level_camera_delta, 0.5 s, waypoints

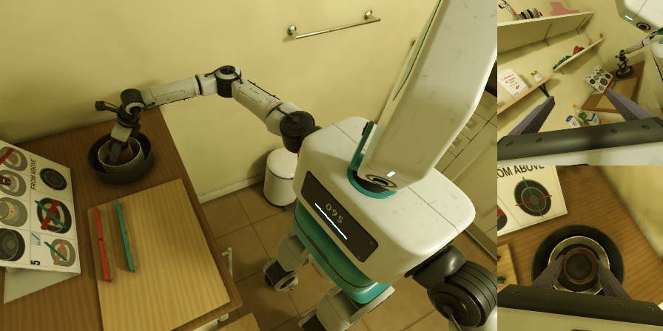R -450 778 704, -46 89 5, 11 0 99, 76. L 260 400 -61, -94 7 33, 33 42 85, 128. Base. Camera 845, 2 77 64, 100 -3 0

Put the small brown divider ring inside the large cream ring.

R499525500500500500495 L500500500 B500500500
